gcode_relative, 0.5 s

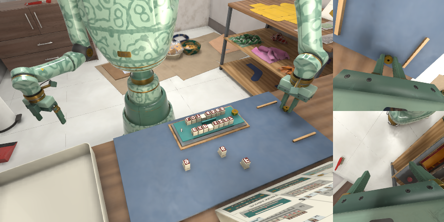R 365 -303 2, 0 0 -100, 0 100 0, 110. L 162 668 33, 0 0 -100, -65 -76 0, 23. Base. Camera 829 348 585, -70 -19 -69, -22 97 -5

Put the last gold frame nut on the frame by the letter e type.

T2 G91 G1 X0.5 Y0.0 Z26.3 A-0.1 B0.1 C0.0 S16.5
